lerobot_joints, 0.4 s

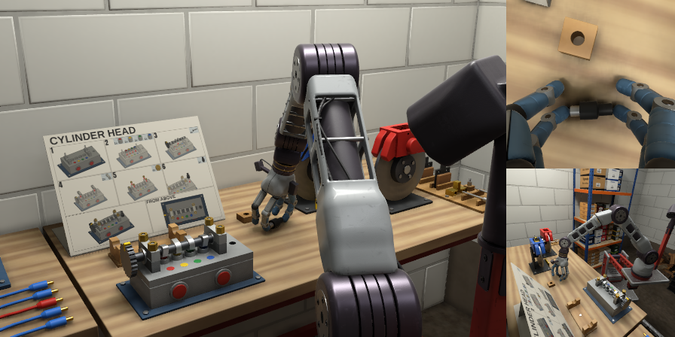R joints 91 40 86 15 43 37, 350 -681 22, 17 -20 -96, -75 -66 1, 63, tips 18 -40 146, 18 39 147, -18 37 146, -18 -36 146. Torso joints 277. Base. Camera 550 650 591, -11 -95 -30, -99 12 -1
{"j1.pos": 90.9, "j2.pos": 40.2, "j3.pos": 86.4, "j4.pos": 15.1, "j5.pos": 42.6, "j6.pos": 37.4, "grip.pos": 50, "thumb_x.pos": 18.3, "thumb_y.pos": -39.7, "thumb_z.pos": 146.5, "index_x.pos": 18.4, "index_y.pos": 38.9, "index_z.pos": 146.8, "middle_x.pos": -18.4, "middle_y.pos": 36.9, "middle_z.pos": 145.9, "ring_x.pos": -18.4, "ring_y.pos": -36.5, "ring_z.pos": 146.1, "t1.pos": 277.2, "forward.pos": 0.0, "left.pos": 0.0, "turn_left.pos": 0.0}

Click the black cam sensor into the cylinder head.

{"j1.pos": 90.8, "j2.pos": 39.8, "j3.pos": 86.5, "j4.pos": 14.7, "j5.pos": 42.7, "j6.pos": 38.7, "grip.pos": 54, "thumb_x.pos": 18.3, "thumb_y.pos": -42.4, "thumb_z.pos": 146.4, "index_x.pos": 18.4, "index_y.pos": 42.2, "index_z.pos": 146.8, "middle_x.pos": -18.4, "middle_y.pos": 42.1, "middle_z.pos": 146.9, "ring_x.pos": -18.4, "ring_y.pos": -41.2, "ring_z.pos": 146.4, "t1.pos": 277.2, "forward.pos": 0.1, "left.pos": 0.1, "turn_left.pos": 0.0}
